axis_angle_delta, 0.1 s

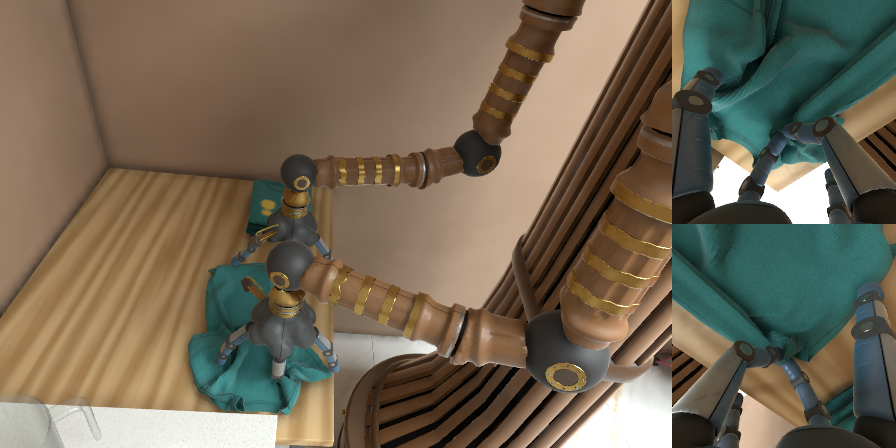R 528 -77 31, 4 3 -100, 13 -99 -3, 1, tips 0 -12 175, 129 0 171, 0 9 174, -116 0 177. L 492 197 36, 4 1 -100, 13 -99 0, 0, tips 0 12 176, 115 0 177, 0 -7 174, -115 0 177. Camera 410 694 827, 1 -77 -63, -99 -11 12

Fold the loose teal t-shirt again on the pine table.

right position: 0.3 0.0 -0.3; rotation: 0.54 0.84 -0.03 0.4; gripper: 0.1; thumb: 0.0 0.7 -0.4; index: 0.0 0.0 0.0; middle: 0.0 -0.8 -0.5; ring: 0.0 0.0 0.0
left position: 0.2 0.0 -0.4; rotation: 0.53 -0.84 -0.06 0.2; thumb: 0.0 -0.7 -0.4; index: 0.0 0.0 0.0; middle: 0.0 0.9 -0.6; ring: -0.1 0.0 0.0
